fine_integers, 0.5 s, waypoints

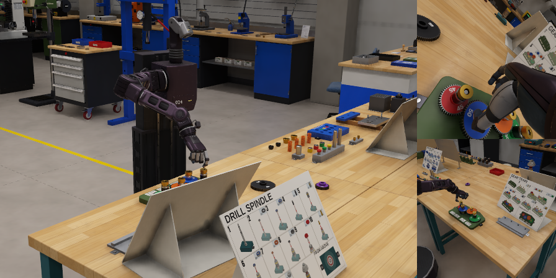R 597 -238 970, 0 0 -100, 100 7 0, 35, tips 13 6 96, 13 71 96, 5 36 63, -8 34 56, -18 32 50. Base. Camera 2224 -1353 1671, -78 56 -29, 58 82 2
59743,-23795,97015,-21392,-22947,-5,3471,1276,649,9587,1254,7123,9588,510,3639,6281,-802,3355,5569,-1818,3243,5034,0,0,0

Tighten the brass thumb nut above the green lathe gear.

61476,-34766,97005,-23069,-21299,-59,2272,1319,1620,9031,1346,6342,9078,511,3638,6225,-902,3355,5569,-1805,3244,5039,2,6,1
